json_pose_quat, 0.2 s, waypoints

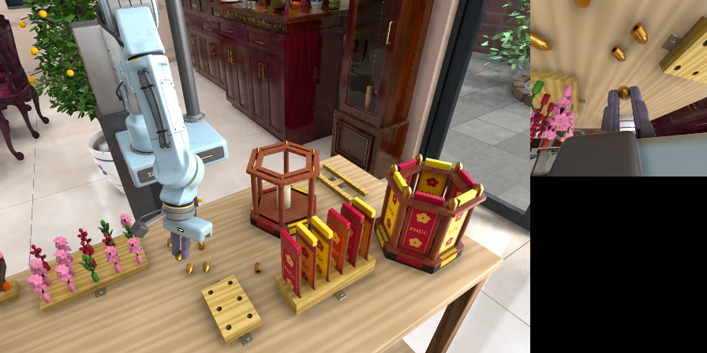R 564 -81 81, 16 -26 -95, 84 54 0, 15. Camera 1103 -141 615, -72 39 -57, 50 87 -4
{"arm": {"position": [0.564, -0.081, 0.081], "rotation": [0.134, 0.476, 0.866, -0.075], "gripper": 0.015}}

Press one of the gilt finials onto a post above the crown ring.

{"arm": {"position": [0.534, -0.024, 0.126], "rotation": [0.002, 0.470, 0.883, -0.004], "gripper": 0.000}}
